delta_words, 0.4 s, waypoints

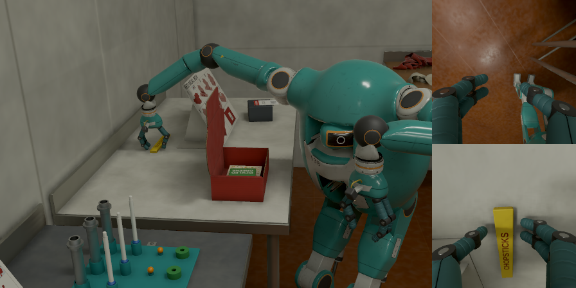R -283 726 1951, 4 98 19, -98 1 19, 51, tips 0 -35 145, 12 34 146, -12 33 147. L 314 607 1025, 1 100 1, -67 0 74, 49, tips 0 34 145, 12 -33 146, -12 -32 147. Base. Camera 1548, -2 35 94, 100 5 0

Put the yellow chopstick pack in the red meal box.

R down 5 open 1t500500500i500501500m500500500 L right 0 open 1t500500500i500500500m500500500
